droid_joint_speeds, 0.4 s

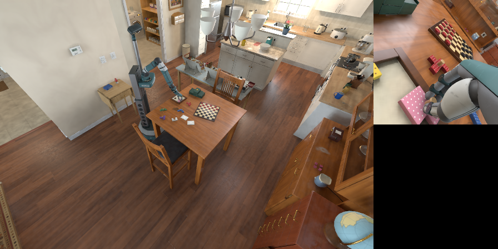R joints 26 40 114 -14 -4, 566 -230 40, 2 -6 -100, 92 -38 4, 5, tips 16 37 124, 24 56 126, 7 57 125. Torso joints 831. Base. Camera 741 -1996 1535, -3 65 -76, 100 5 1

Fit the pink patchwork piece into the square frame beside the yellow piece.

[0.00, 0.00, 0.00, 0.00, 0.00, 0.82, 0.000, -0.026, 0.002, 0.001, 0.025, 0.001, 0.000, 0.025, 0.002, 0.000, 0.000, 0.000, 0.000]
